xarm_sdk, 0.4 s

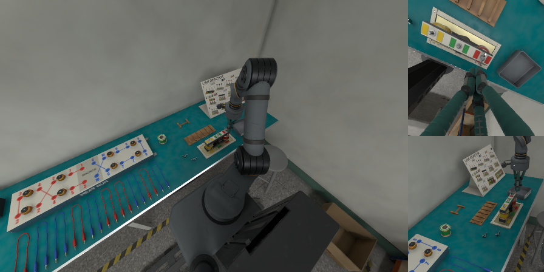R 381 -347 148, 1 0 -100, 93 -36 1, 2. Camera 1 126 828, 50 -35 -79, -58 -82 0
arm.set_servo_cartesian([380.9, -346.9, 147.5, 179.7, -0.1, 68.9])
arm.set_gripper_position(13)

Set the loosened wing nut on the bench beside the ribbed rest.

arm.set_servo_cartesian([380.8, -350.6, 149.5, 179.7, -0.1, 68.8])
arm.set_gripper_position(0)
